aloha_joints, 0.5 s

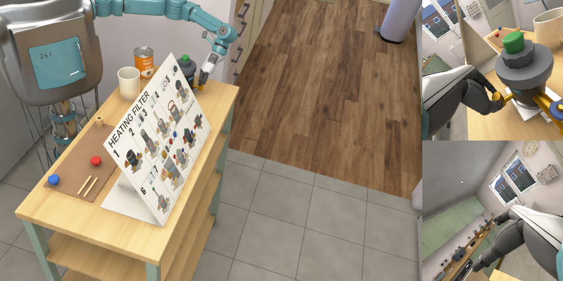R joints 47 71 19 118 -104 67 -81, 415 -378 526, 66 75 -6, 75 -65 14, 96, tips 15 -12 123, 21 106 124, 4 106 125. L joints 78 71 -75 61 124 -82 -61, 443 474 78, -18 -14 -97, -61 80 0, 11, tips 15 -27 124, 16 -61 125, 6 -44 72. Torso joints 455. Base. Camera 1568 -367 1126, -55 45 -70, 57 82 8
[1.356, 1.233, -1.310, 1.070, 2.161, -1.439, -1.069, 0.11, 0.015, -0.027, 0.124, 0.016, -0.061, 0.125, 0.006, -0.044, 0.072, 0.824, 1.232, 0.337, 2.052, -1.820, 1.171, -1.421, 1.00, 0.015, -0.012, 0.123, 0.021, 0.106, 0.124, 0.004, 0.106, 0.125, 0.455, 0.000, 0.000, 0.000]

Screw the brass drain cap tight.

[1.438, 0.960, -1.316, 0.659, 2.048, -1.837, -1.557, 0.00, 0.016, -0.043, 0.119, 0.018, -0.044, 0.119, 0.006, -0.044, 0.067, 0.823, 1.231, 0.338, 2.051, -1.819, 1.170, -1.423, 1.00, 0.015, -0.012, 0.123, 0.021, 0.106, 0.124, 0.004, 0.106, 0.125, 0.455, 0.000, 0.000, 0.000]
